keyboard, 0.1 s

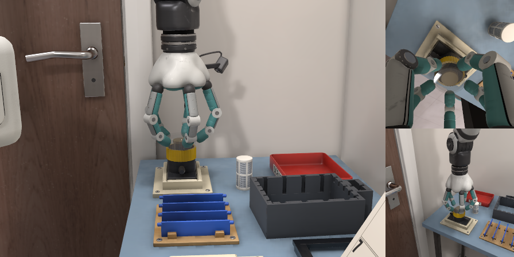R -24 220 830, 0 100 0, -25 0 -97, 48, tips 0 -33 144, 31 -11 144, 19 26 143, -19 26 143, -30 -10 144. Camera 307, 0 24 97, 100 1 0

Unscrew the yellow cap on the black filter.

> f3 x1 thumb 0 2 -2 index -11 3 -3 middle -5 -8 -3 ring 5 -8 -3 little 9 3 -3
